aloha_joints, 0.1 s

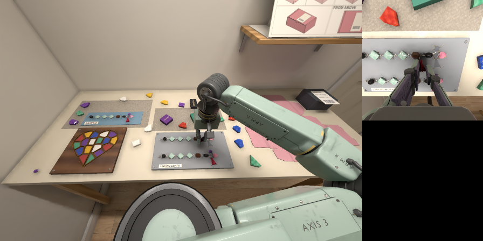R joints 98 97 -73 135 -73 96 -131, 508 -160 840, 0 0 -100, -18 -98 0, 14. Torso joints 563. Base. Head -11 49. Camera 233 -16 1290, 65 -13 -75, -20 -98 0
[1.714, 1.689, -1.282, 2.356, -1.279, 1.684, -2.280, 0.12, 0.563, 0.000, 0.000, 0.000, -0.198, 0.847]

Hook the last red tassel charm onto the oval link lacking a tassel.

[1.804, 1.677, -1.312, 2.339, -1.315, 1.682, -2.393, 0.11, 0.562, 0.000, 0.000, 0.000, -0.197, 0.846]
